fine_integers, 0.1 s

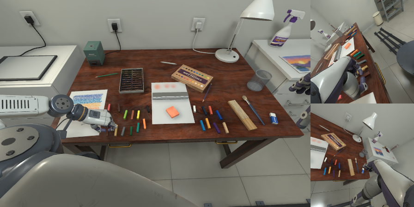R 450 -168 1080, 0 0 -100, 100 0 0, 96, tips 15 -12 123, 21 106 124, 4 106 125, -13 107 122, -28 104 102. L 269 364 765, 4 -6 -100, -59 80 -7, 0, tips 18 -35 106, 19 -56 107, 6 -43 72, -10 -40 63, -21 -39 57. Base. Camera 117 36 1326, 55 30 -78, 47 -88 0
44963,-16774,108026,-22205,-22213,17,9600,1497,-1203,12307,2111,10564,12424,396,10632,12533,-1254,10667,12163,-2810,10437,10222,26935,36367,76542,-9731,29626,-1091,0,1780,-3510,10622,1869,-5556,10748,621,-4314,7154,-1000,-4038,6308,-2102,-3918,5682,0,0,0

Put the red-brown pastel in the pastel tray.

44934,-16808,108037,-22205,-22213,9,9600,1492,-1200,12307,2112,10562,12425,393,10631,12533,-1256,10665,12164,-2811,10435,10223,29971,36709,79707,-12127,28740,-943,0,1770,-3767,10518,1885,-5299,10644,618,-4314,6935,-1004,-4045,6083,-2106,-3916,5519,6,-11,0
